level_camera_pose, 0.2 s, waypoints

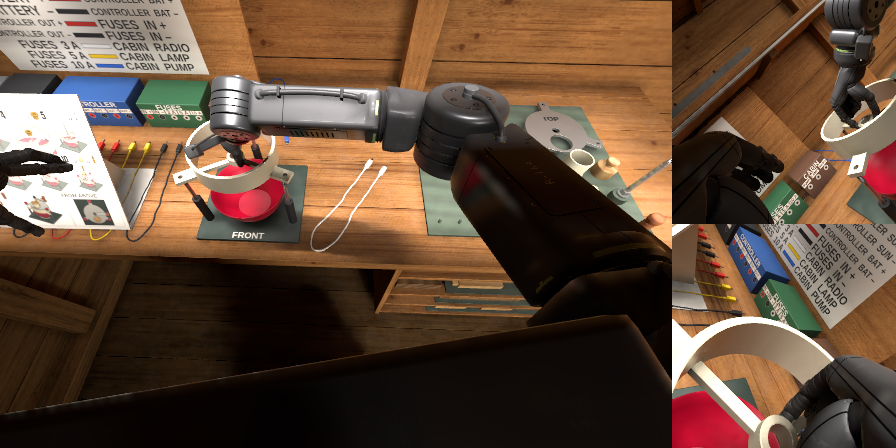R -202 444 414, -2 100 1, -53 -2 85, 15, tips 12 20 104, 12 59 105, 5 38 52, -9 36 47, -18 35 43. L -410 345 241, 16 91 39, -33 42 -84, 81, tips 13 10 103, 18 -89 104, 3 -90 105, -11 -90 102, -24 -88 86. Base. Camera 1445, 0 87 50, 100 0 0
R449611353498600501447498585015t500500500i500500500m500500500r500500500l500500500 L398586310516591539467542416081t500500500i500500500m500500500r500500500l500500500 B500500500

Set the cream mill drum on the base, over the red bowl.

R449613353498600501446498584000t504524492i504475490l501499501 L398586310516591539468543415081
